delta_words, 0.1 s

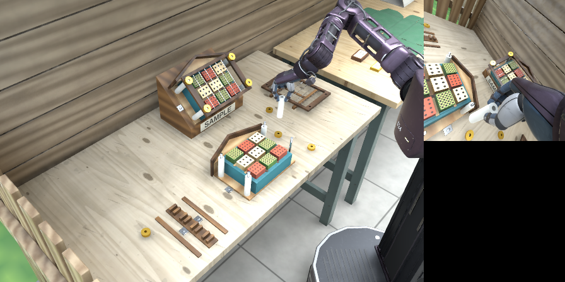R 236 850 1146, 0 100 0, -94 0 34, 13, tips 13 25 104, 20 50 105, 5 51 105, -8 36 47, -18 35 43. Base. Camera 1076, 0 67 74, 100 0 0

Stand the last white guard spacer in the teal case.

R right 26 up 5 near 50 ccw 3 close 13t501512497i500494498m500494497r500500500l500500500 B500500500
